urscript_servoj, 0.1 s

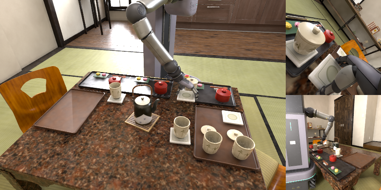R joints -27 80 146 106 -29 7 -92, 287 -299 409, 0 0 -100, 90 43 0, 81, tips 14 -11 103, 17 93 103, 3 91 104, -10 91 102. Torso joints 524. Base. Camera 632 -1063 996, -53 61 -58, 77 64 -3
servoj([-0.4740, 1.3969, 2.5461, 1.8512, -0.5008, 0.1241, -1.6005])
rq_move(0)
set_thumb([0.014, -0.011, 0.103])
set_index([0.017, 0.093, 0.103])
set_middle([0.003, 0.091, 0.104])
set_ring([-0.010, 0.091, 0.102])
set_torso([0.524])
set_base([0.000, 0.000, 0.0000])

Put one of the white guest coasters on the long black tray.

servoj([-0.5961, 1.4564, 2.5784, 1.8781, -1.0034, 0.1790, -1.0859])
rq_move(15)
set_thumb([0.010, 0.005, 0.105])
set_index([0.018, 0.078, 0.107])
set_middle([0.003, 0.082, 0.106])
set_ring([-0.010, 0.088, 0.103])
set_base([0.000, 0.000, -0.0001])
